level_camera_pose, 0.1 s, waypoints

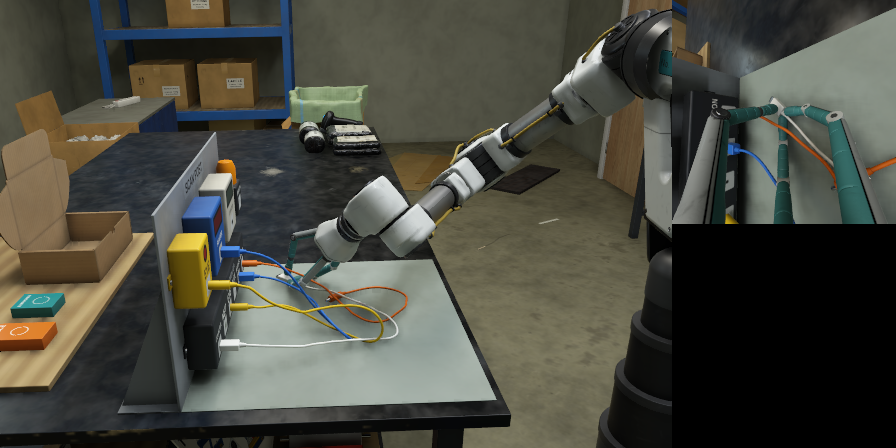R -96 529 1068, -56 70 44, 55 71 -44, 9, tips 0 -18 199, 7 3 199, -8 2 200. Camera 541, -1 36 93, 100 2 0
R476632517444570544555571456009t500500500i500500500m500500500

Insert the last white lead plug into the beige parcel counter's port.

R476633517445570544555571456007i492503499m513502496
